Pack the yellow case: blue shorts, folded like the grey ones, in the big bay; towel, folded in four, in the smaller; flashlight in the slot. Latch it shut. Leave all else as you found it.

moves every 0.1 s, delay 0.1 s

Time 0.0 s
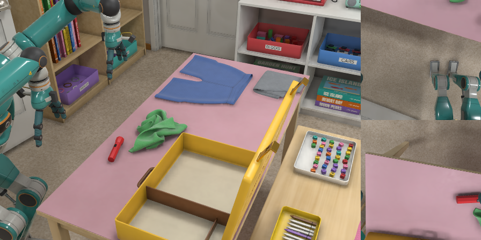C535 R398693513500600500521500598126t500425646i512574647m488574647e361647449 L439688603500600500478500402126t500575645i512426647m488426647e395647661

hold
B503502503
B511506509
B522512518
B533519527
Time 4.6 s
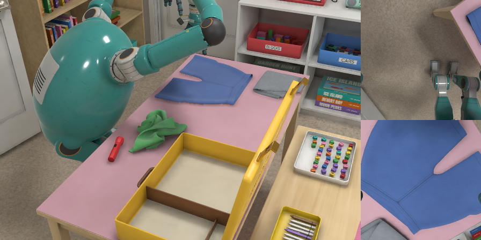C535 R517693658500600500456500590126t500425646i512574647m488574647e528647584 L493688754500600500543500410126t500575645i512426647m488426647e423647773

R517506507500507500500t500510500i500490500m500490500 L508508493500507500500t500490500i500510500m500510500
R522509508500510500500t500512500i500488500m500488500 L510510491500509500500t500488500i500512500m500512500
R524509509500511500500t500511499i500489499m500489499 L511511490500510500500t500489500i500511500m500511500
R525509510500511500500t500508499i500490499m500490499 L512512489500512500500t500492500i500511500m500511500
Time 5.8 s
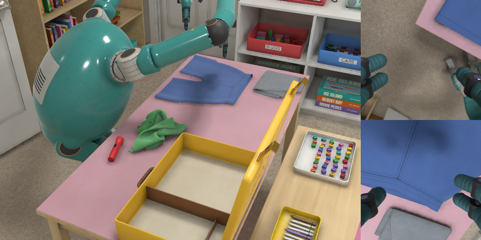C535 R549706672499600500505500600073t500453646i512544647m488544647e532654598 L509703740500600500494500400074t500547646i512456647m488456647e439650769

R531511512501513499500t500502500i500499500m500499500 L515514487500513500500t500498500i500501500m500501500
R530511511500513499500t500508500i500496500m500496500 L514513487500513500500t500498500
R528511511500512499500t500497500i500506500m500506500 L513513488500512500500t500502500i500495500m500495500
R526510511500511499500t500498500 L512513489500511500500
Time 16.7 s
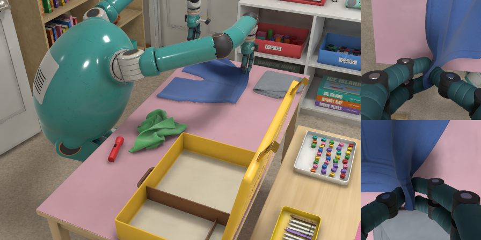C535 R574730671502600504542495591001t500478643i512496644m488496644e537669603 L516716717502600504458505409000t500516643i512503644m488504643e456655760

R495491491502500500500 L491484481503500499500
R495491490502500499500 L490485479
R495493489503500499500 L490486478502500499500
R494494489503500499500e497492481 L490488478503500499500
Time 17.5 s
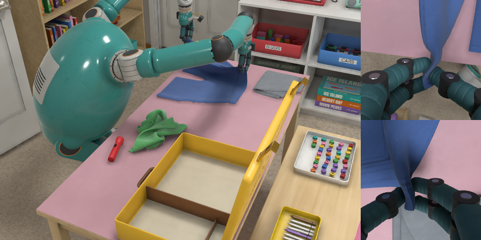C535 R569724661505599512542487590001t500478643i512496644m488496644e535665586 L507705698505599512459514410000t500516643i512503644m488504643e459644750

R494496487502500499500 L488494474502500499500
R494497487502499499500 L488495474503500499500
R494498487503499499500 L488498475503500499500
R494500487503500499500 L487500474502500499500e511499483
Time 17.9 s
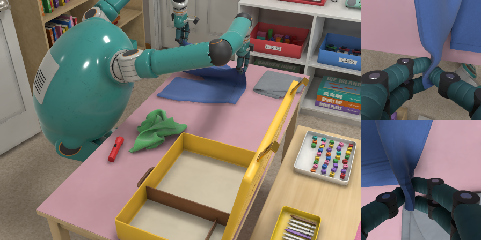C535 R567722656507598516540482590001t500478643i512496644m488496644e533664577 L502703687507598517459518411000t500516643i512503644m488504643e462640742

R494501487502500499500 L487502474502500499500e512500481
R494501488502500499500 L488503475502500499500
R493501488503500499500 L488503474502500499500
R493501487503500500500 L488504475503500499500
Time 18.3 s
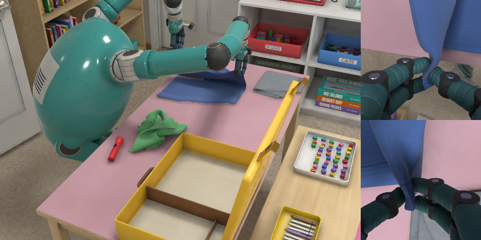C535 R564723651509598520540478589001t500478643i512496644m488496644e530665569 L496704676508598520459522411000t500516643i512503644m488504643e467639734

R494501488503500500500 L488505475503500499500e511501477
R494503488502500499500 L488507476502500499500e514508479
R494504488502500499500 L489510477502500499500
R495505489503500499500 L489512478503500499500
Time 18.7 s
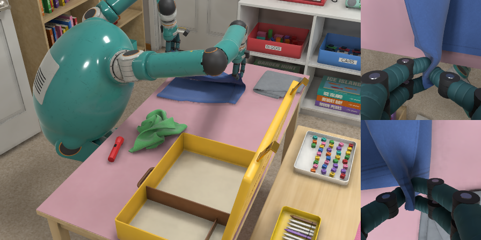C535 R562724646510597523540475588001t500479643i512496644m488496644e527665562 L492707666510597524460526412000t500516643i512503644m488504643e472641724

R495506489503500499500 L489512478503500499500
R495507490503500499500 L490513480502500499500
R495507491503500499500 L492515482502500499500e510510478
R496507492502500499500 L492517483502500499500e512516479
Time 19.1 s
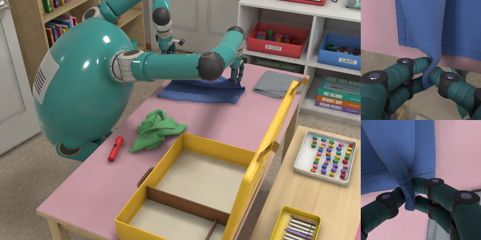C535 R560726641512595528540470587001t500479643i512496644m488496644e524666556 L488713657512595528460530413000t500516643i512503644m488504643e475642714

R496508492502500499500 L492517484502500499500e510514479
R496508493503500499500t500529485 L493518486502501498500
R497508493503500498500 L493519488503501498500
R498509495 L494519490503500499500
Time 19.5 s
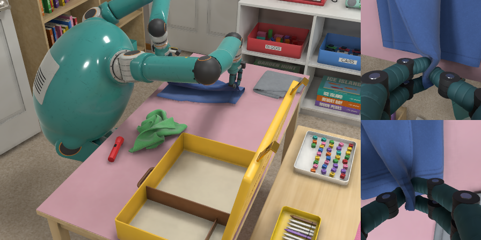C535 R558730638514594531539466585001t500479643i512496644m488496644e521667551 L484721651514594531460534415000t500515643i512503644m488504643e479647705

R498509496502500499500 L496518492502500499500
R498510497503500499500 L497518494502500499500
R499509497503500499500 L497518494502500499500
R499508497502500499500 L498518495502500499500
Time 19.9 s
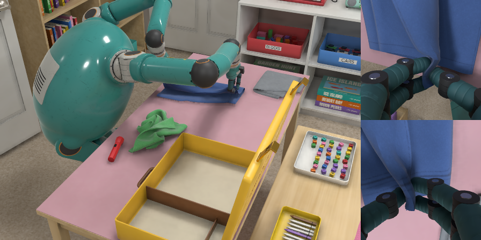C535 R558734637515593534539462584001t500479643i512496644m488496644e519668548 L483728648515593535461538416000t500515643i512503644m488504643e480651698

R499509498502500499500 L499517496502500499500
R500508499502500499500 L499516497
R500507499 L499515498501500499500
R499505499501500500500 L499510499501500499500
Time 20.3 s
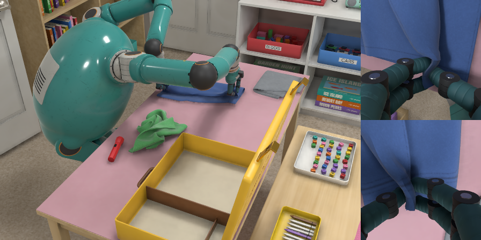C535 R557737636517592536538460583001t500479643i512496644m488496644e518669547 L483735646516592537462540417000t500515643i512503644m488504643e482654694

hold
R500500500t500529486
hold
Ri500479487m500479487 Lt500472484m500518488
Rt500521491i500490493m500490493 L500499500t500480490i500510493m500508494
R500499500t500506499i500513501m500512501 Lt500497498i500488500m500487501
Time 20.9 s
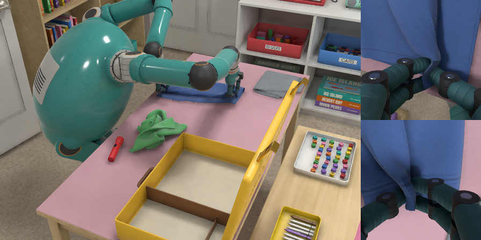C535 R557738636516591537538460583001t500479643i512496644m488497644e518669547 L482736646517591537462541417000t500515643i512503644m488504643e482655693

R500498500t500494502i500524502m500524502 L500498500t500510502i500475502m500474503
R500498500t500491503i500528502m500528502 L500498500t500514503i500472503m500471504
R500498499t500489503i500524501m500524501 L500498500i500479502m500478502
R499498498t500495501i500512501m500512501 L499498499t500505501i500491501m500491501
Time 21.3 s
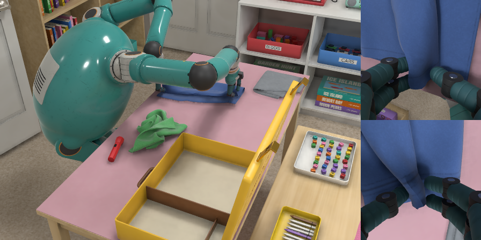C535 R557737636516591537538459583024t500476645i512516646m488517646e518669547 L482736646517591537462541417023t500522645i512483646m488482646e482654693

R499497497t500499500i500503500m500503500 L499497497i500498500
R498497496 L498498495m500501500
R497498494i500499500 L497498493
R495499491 L496498491
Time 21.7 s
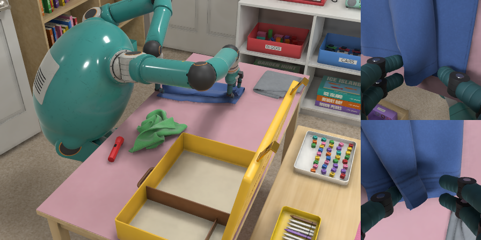C535 R557736635516591537538459583039t500471646i512527646m488528647e516669545 L482735645517591537462541417037t500527646i512474647m488473647e481654691

R494499488 L495499489
R494499488 L494499488
R494498488 L496499491
R494498488 L498499495
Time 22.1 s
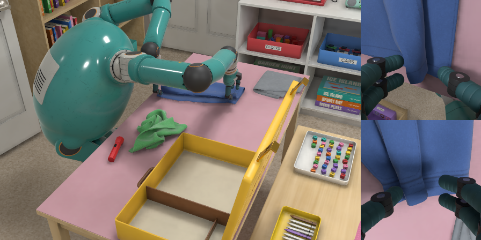C535 R555735630517591537538459583039t500471646i512527647m488527647e513668542 L480734641517591537462541417037t500527646i512474647m488474647e481654688

L499500498
R499499497
R500500500
hold
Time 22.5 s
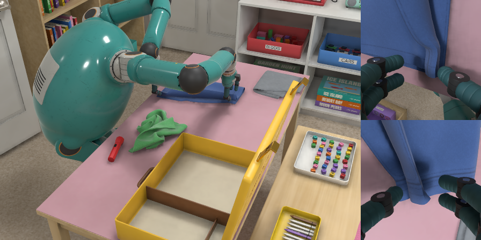C535 R553734627517591537538459583039t500471646i512527647m488527647e510667539 L479734639517591537462541417037t500527646i512474647m488474647e480654687

hold
hold
hold
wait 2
R501500500498500500500 L501500499498500501500
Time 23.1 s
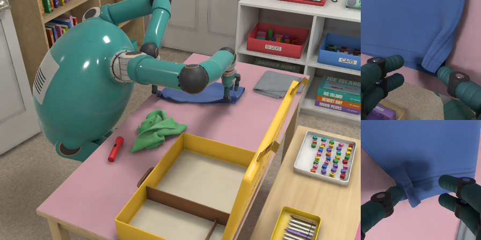C535 R553735627516591537538459583039t500471646i512527647m488527647e510668539 L479734639517591537462541417037t500527646i512474647m488474647e480654687

R501501500496500501500 L501501499496500502500
R501502500495500502500 L501501499495500502500
R500502499495500503500 L501501498495500502500
R500501499495500503500 L501501497495500502500
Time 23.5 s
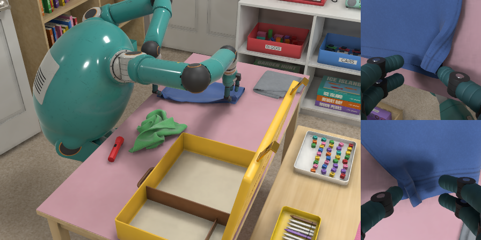C535 R553735627515594532539465585039t500471646i512527647m488527647e512668541 L480734639515594532461535415037t500527646i512474647m488474647e481655689

R500501499494500502500 L500501497494500503500
R500502499494500502500 L499501497494500503500
R500502498494500503500 L499501496494500503500
R500502497494500503500 L499501495494500503500
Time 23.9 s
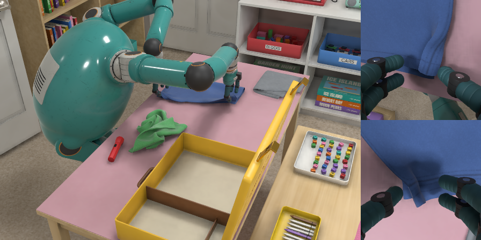C535 R553736626510597523540475588039t500471646i512527647m488527646e516668545 L479735637510597523460525412037t500527646i512474647m488474647e483657695

R499501497493500503500e507496509 L499501495493500503500
R498502496493500503500 L498502494493500503500
R498502494493500503500 L497502493493500503500
R497502491492500504500 L496502490493500503500
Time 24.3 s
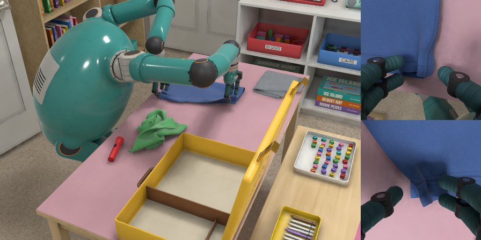C535 R553737624507599514541484590039t500471646i512527647m488527646e518667548 L479735635506599514459516410037t500527646i512474647m488474647e484659698

R496501489492500504500 L495501489493500503500
R495501487493500503500 L493500486493500503500e501503500
R494501485495500502500 L491500483494500503500
R493499486496500502500 L492499484495500502500
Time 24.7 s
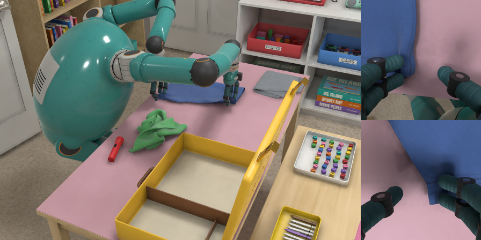C535 R551737619502600504541496591039t500471646i512527647m488527647e519667549 L476736629502600504458505409037t500527646i512474647m488474647e485662699

R493496489497500502500 L493496488497500502500
R493487495498500501500 L495488493498500501500
R493479499 L496480496
R493477500 L497478499
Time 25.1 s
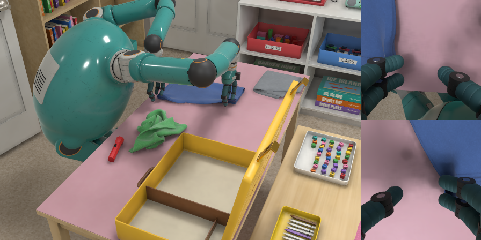C535 R547732615500600500541500591039t500471646i512527647m488527646e517666547 L473731624500600500458500409037t500527646i512474647m488474647e484660697

R493479501 L498480500
R492481503 L498482502
R492482504 L498484502
R492483505 L498485504
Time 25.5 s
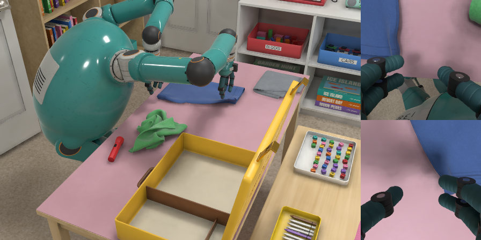C535 R545725616500600500541500591039t500471646i512527647m488527646e516665546 L472724625500600500458500409037t500527646i512474647m488474647e483657698

R492484506 L499485505
R492484508 L499486506
R491484509 L499486506
R491484510 L499486508
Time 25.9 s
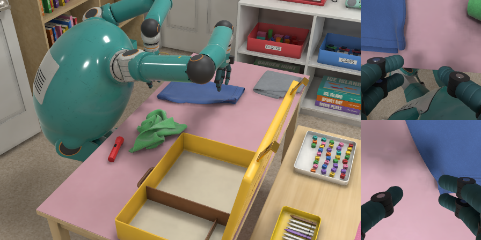C535 R540717619500600500541500591039t500471646i512527647m488527646e517663548 L472717627500600500458500409037t500527646i512474647m488474647e482653701

R490485511 L500487509
R490486512 L500488510
R490486512 L501488510
R491487513 L501489511
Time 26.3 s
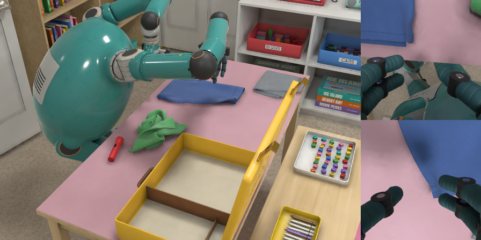C535 R536710624500600500541500591039t500471646i512527647m488527646e519661551 L472711631500600500458500409037t500527646i512474647m488474647e481651705

R490487514 L500490512
R490488515e505491512 L500491513
R490489515 L502491513
R490490515 L502492513
